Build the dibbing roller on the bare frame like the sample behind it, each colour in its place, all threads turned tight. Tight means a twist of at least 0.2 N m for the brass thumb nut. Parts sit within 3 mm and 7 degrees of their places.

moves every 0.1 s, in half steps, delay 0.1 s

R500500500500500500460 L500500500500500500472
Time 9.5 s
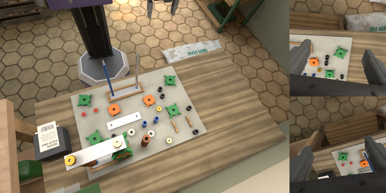C566 R421609393500600500597500523094e339562407 L524621398500600500597500523094e467548457

R500500497500502500460 L506506497499500501500
R500502494500506497460 L513514491496500504500
R501504486499514493482 L530530480490496507500
R501508475498524489500 L551550467484494509500
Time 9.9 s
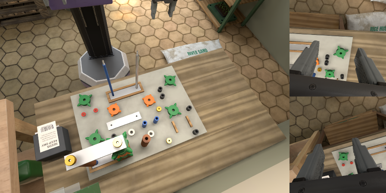C566 R421609392501600500598499521043e339562407 L525622397499600499597501523066e468548456

R500510465498532486500 L570570455477490508500
R500512459498540483500 L581584444469488504500
R502512458499542482500 L582590435462484500500
R502512458498544480500 L578588428458482496500e575520469
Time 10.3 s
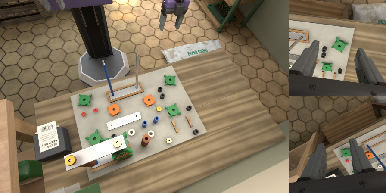C566 R422610387509600498600491503043e336565406 L536633389495599485596509528066e480549452

R500512459499544479500 L565580426455478493500e568520473
R500510459499544479500 L552574424455476493500e564520481
R500508459502544479500 L538564424455474493500e563516491
R502508460502544479500 L528556425456472494500
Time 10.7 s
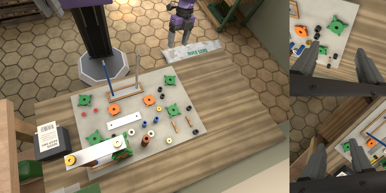C566 R422612380520598494595479478043e331569405 L547647377501592461592514536066e492552447

R501508463504544480500 L520544424459470497500
R501508463504544480500 L511534424460466498500
R501506463504544480500 L504522422463464504500
R501506463505544479500 L499514422466464507500
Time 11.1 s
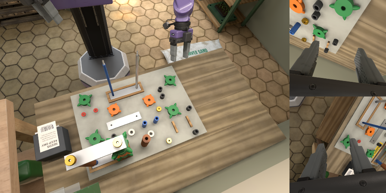C566 R422614373529595490584470454043e327572404 L550654364510581442585523547066e503556446

R500506465505544479500 L494502423467462511500
R500506465507542478500 L494492426470462514500
R500504465507542478500 L494484432472460517500
R501502466507542478500 L494482440477460522500
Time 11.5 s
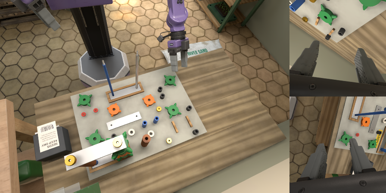C566 R422615367537592485565463434043e324575404 L550656352519571432572537559066e518561450

R501502466507542478500 L494482446481460523500
R501502466508542476500 L495484453482462525500e531534493
R500500465508542476500 L495486456483462526500e523530487
R500500465511542476500 L495488459485462528500
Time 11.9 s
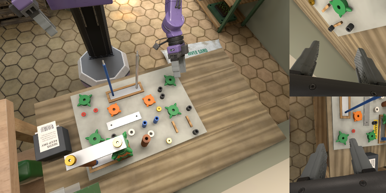C566 R423615362544587479542459419043e321578403 L549653343526566429551552568066e526568450

R500498467511542476500 L496488460486464532500
R498498466511540476500 L497490462487466533500
R498498466511540476500 L497492462487470536500
R500498465512540475500 L497492462486472538500
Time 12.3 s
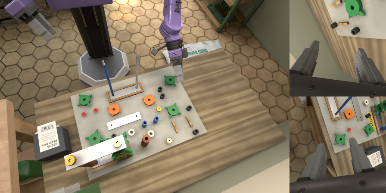C566 R423615356550582473516460410043e319581403 L548651336529565430526565571066e527571447

R500496465512540475500 L497494459486476540500
R498496466514540474500 L493496457484480542500
R498496466515538475500 L486494456484486545500
R498496466515538475500 L476494454483490546500
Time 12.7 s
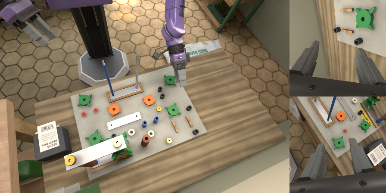C566 R422614350555577467489467406043e317583403 L547651329524566428500574568066e529576444

R497494465515538475500 L468494453483494546500
R497494465514538474500 L462496453481498545500
R497494465515538472500 L456498456481502545500
R497494465515536472500 L452498460480504546500
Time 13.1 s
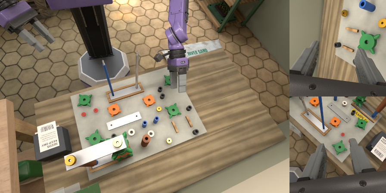C566 R422614344558572461464479409043e316584403 L542650321509563423478577560066e534584442

R497494467517534474500 L450498464477506546500
R496494469516532477500 L452498468476506544500
R495494474514526479500 L451498477476506544500
R496494481510520485500 L453500484476506544500
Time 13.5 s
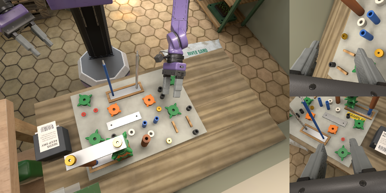C566 R422613339560567456445494417043e316586403 L534650315492553416459575551066e539595442

R498496489505512490500 L456500494474506543500
L460500507474506543500
L467496523477504543500
L473490539479504542500
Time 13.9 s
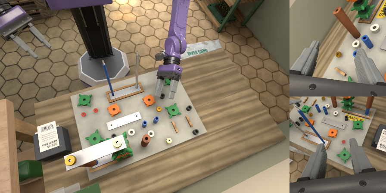C566 R421612337560565454439500421043e315586403 L526650314477537410442569543066e544610445

L485478563483506540500
L497464588486510538500
L510450608493514534500
L517440621499518528500
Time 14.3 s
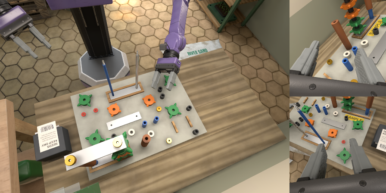C566 R421612336560565454439500421043e315586403 L524647325468522408429558539066e549623456

L519434627506522521500
L519432627511524517500
L518428625517524512500
L516426624521524511500
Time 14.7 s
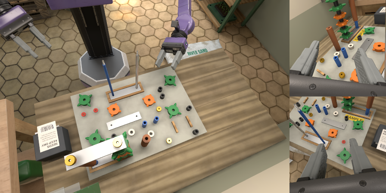C566 R421612337560565454439500420043e315586403 L528636345456520413426548548066e553623475

L508418618527524508500
L503412609535524506500
L494406593541522503500
L486404576545518502500
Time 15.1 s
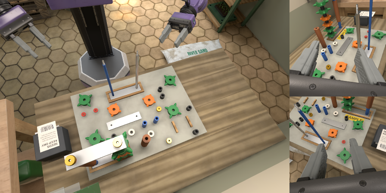C566 R421612337560565454439500421043e315586403 L530622364444530423432536564066e553616489

L472402553547514500500
L462398532550510501500
L451398515548506499500
L445400502545504499500
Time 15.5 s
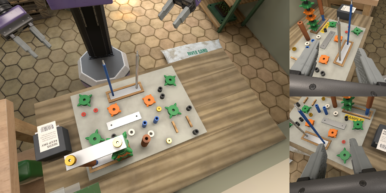C566 R421612337560565454439500421043e315586403 L525606373438548438437517576066e553614485

L446416495537500499500
L456436494527500500500
L472462496
L486482499507500502500
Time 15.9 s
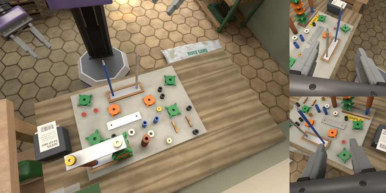C566 R421612336560565454439500421043e315586403 L517592372438560449438502578066e552610469

hold
hold
hold
hold
B504500502
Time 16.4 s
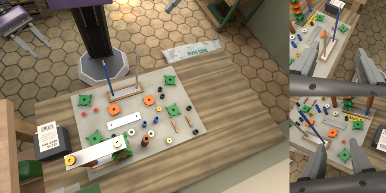C566 R421612337560565454439500421043e315586403 L516591372438560451438500578066e552609466

B515500508
B530500516
B544501524
R506508489 B554502530
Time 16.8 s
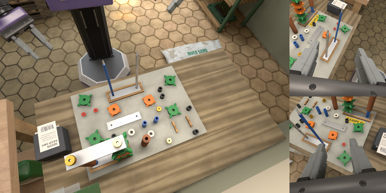C566 R425611333561565455441499419043e318586395 L519590370439560449436500577066e553609464

L505504493 B560502534
R504500499 B563502533
B561502531
B555502529
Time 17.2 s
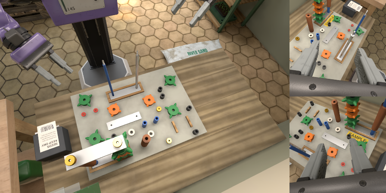C566 R446612310565565461449500414043e334586363 L536591356444560444429500571066e561609453

B545501524
B532501517
R494496508 L495496507 B517500509
hold
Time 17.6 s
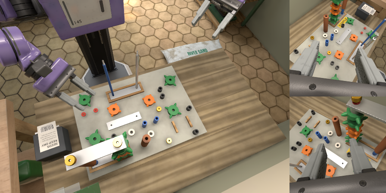C566 R465613292567566466455500411043e348586339 L551592345448561440424499566066e568609445

hold
R496496504
hold
hold
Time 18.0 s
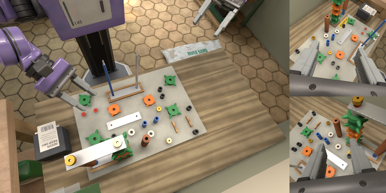C566 R464612293568565466455500411043e348586337 L551591346448560440424500565066e568609445

hold
hold
hold
R500504500 L500504500
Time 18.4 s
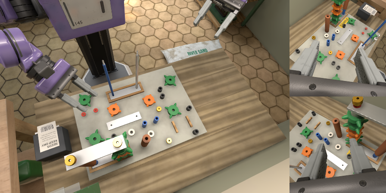C566 R465612292568565466455500410043e348586337 L551591346448560440424500565066e568609445

R501514499e500514500 L501514499e500514500
R500530500e500530500 L500530500e500530500
R500546500e500546500 L500546500e500546500
R500560500e499556499 L500560500e501556504
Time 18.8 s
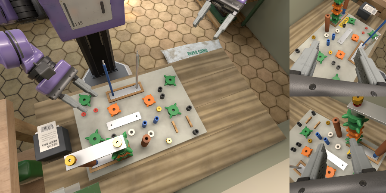C566 R465614292568565466455500410043e348588337 L551593346448560440424500565066e568610445

R500564500e499556499 L500564500e500556506
R500560500e499554499 L500560500e501554504
R500552500e499550501 L499552501e500550503
R499552501e500552500 L499552501e500552500
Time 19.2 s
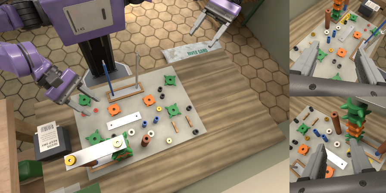C566 R465624292568565466455500410043e348597337 L551603346448560440424500565066e568620446

R499550501e500552500 L499548501e499552499
R500550500e500552500 L500550500e500552497
R500552500e500552500 L500552500e500552500
R500550500e500552500 L500550500e500550500
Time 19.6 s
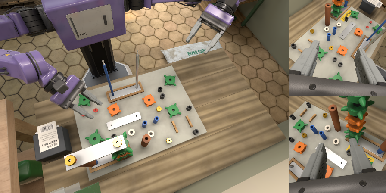C566 R465633293568565466455500410043e348606337 L551612346448560440424500565066e568628446

R500550500e500552500 L500550500e500550500
R500548500e500550500 L500550500e499550499
R499546499e501550501 L500548500e500550497
R500536500e501546501 L500538500e499546493
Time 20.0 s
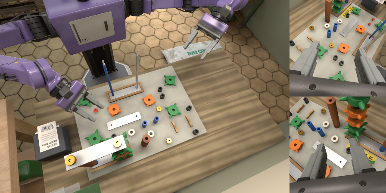C566 R465641293568565466455500410043e348614337 L551620346448560440424500565066e568637446

R500522500 Le500530492
hold
hold
hold
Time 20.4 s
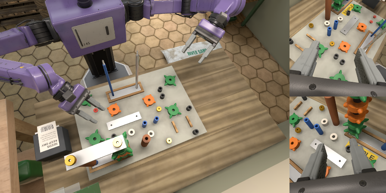C566 R465646292568565466455500410043e348620337 L551625346448560440424500565066e568643445

hold
hold
R507510499 L499512493500502500500
R518520499 L496526484500506500500
R540538496500502500500 L491554467501514499500
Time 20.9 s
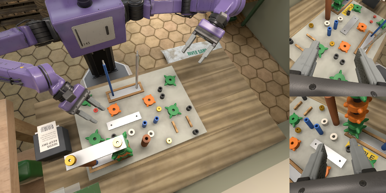C566 R465646292568565466455500410043e349620337 L551625345448560440424500565066e568643445

R558556492 L488578451501522499500
R577574489500504500500 L484602436501528499500
R587586488499504499500 L483614429501530499500
R594592487499506499500 L483622426503532497500
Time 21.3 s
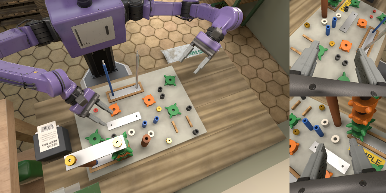C566 R473654291567565465454500411043e356619334 L549636339442561446432500573066e568645440

R593594485499506499500 L482622427502532496500
R586588478499510499500 L482622427502532496500
R573578473500512497500 L482622427500532497500
R553560472500514497500 L481616430500530497500
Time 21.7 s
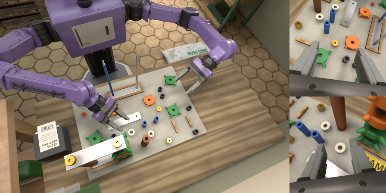C566 R489669289566565463451500413043e371621328 L547656326434563458446500584066e567649427

R535540476499512499500 L484606436500528497500
R518520484 L486582450500520497500
L491556467500514497500
L495530483
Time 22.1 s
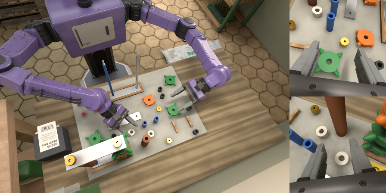C566 R496678285564565458445500416043e381624326 L544674315429564470461500592066e561652412

L499512493
hold
hold
hold
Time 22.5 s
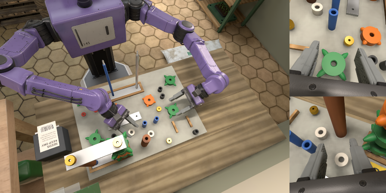C566 R496678284564564458445500416043e381624326 L544678313429564472464500593066e559653408

R499508499
R500516500
R500534500
R500546500
R500556500
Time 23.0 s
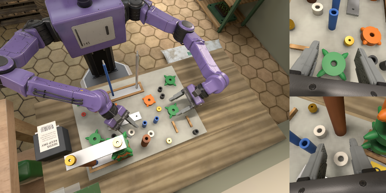C566 R496681284564564458445500417043e381625325 L544678313429564472464500593066e559653408

R500556500
R499548501
R499532501
R499518501
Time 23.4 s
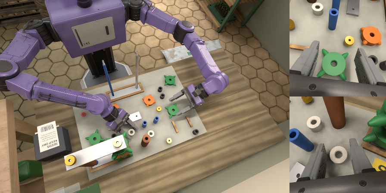C566 R496690284564564458445500416043e383629324 L544678313429564472464500593066e559653408

hold
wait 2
R500500500
hold
R500500500500500500460
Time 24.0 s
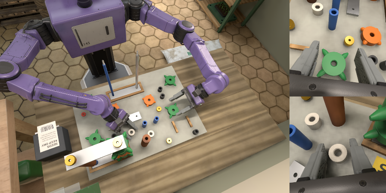C566 R496691284564564458445500416043e383630324 L544678313429564472464500593066e559653408

R500500500500500500460
R500500500500500500460
R500500500500500500490
R500494500500500500490
R500484500500500500490
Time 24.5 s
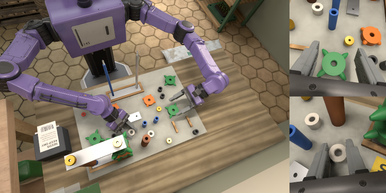C566 R496691284564564458445500416031e383630324 L544678313429564472464500593066e559653408

R500462506500498500500
R501434513500496500500
R503408527500492500500
R506390538500488500500
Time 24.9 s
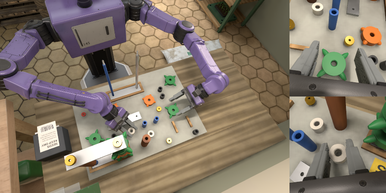C566 R496685285564564459446500416031e382627324 L544678313429564472464500593066e559653408

R507380551500484500500
R509378557500480500500
R509376560501480499500
R508378561503480500500
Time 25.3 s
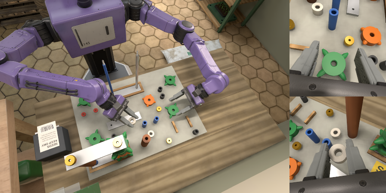C566 R497665293568564464454499411031e378619328 L544678313429564472464500593066e559653408

R509378563501480501500
R509378563500478500500
R510378564500478500500
R509378563500478500500
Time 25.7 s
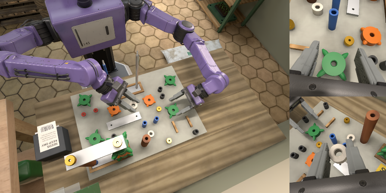C566 R499645304571565473465500406031e377613331 L544678313429564472464500593066e559653408

R507380564500480500500
R507380567500480500500
R507384572500482500500
R508390580500486500500
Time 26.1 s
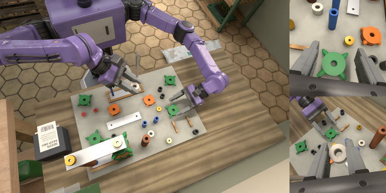C566 R500625314574565481476500403031e378608334 L544678313429564472464500593066e559653408

R509406590
R509426601501502499500
R507456605501510499500
R505488602500518500500
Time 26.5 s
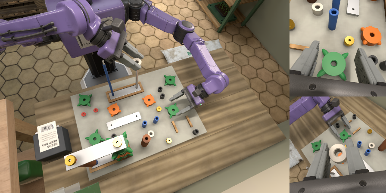C566 R501609329575565484479500402031e380601339 L544678313429564472464500593066e559653408

R504512586500520500500
R503520562500518500500
R501516537500512500500
hold
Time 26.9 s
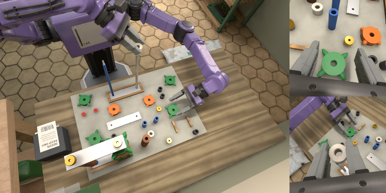C566 R502610343573564476469500405031e381595346 L544678313429564472464500593066e559653408

hold
R500500503500502500500
hold
hold
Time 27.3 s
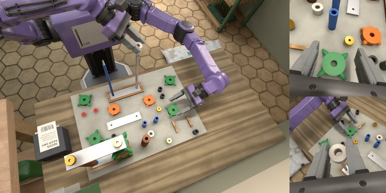C566 R502611345572564475467500406031e381594347 L544678313429564472464500593066e559653408

hold
R499512499 L500508500
R499524501 L500516500
R499534501 L500532500
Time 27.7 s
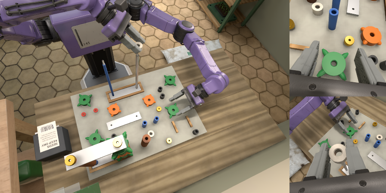C566 R502612345572564474466500406031e381594347 L544679313429564472464500593066e559653408

R500538500 L500546500
R500536500 L500556500
R500534500 L500558500
R500528500 L501546499
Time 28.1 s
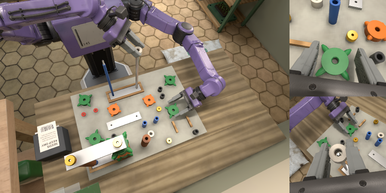C566 R502618345572564474467500406031e380595346 L544686313428564472464500593066e559656409

R499528501e496504501 L500534500
R499536501 L500518500
R499556501
R501580499
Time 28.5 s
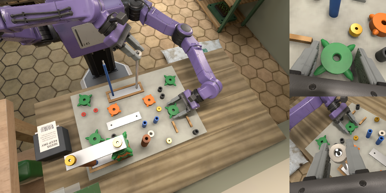C566 R502623345572564474466500406031e380596345 L544692313429564472464500593066e559658409

R500604500
R500624500
R499634501
R499640501
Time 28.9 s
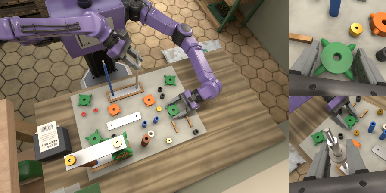C566 R502640345572564474466500406031e380598343 L544692313429564472464500593066e559659409

R499642501
R499642501
R499640501
R499634501
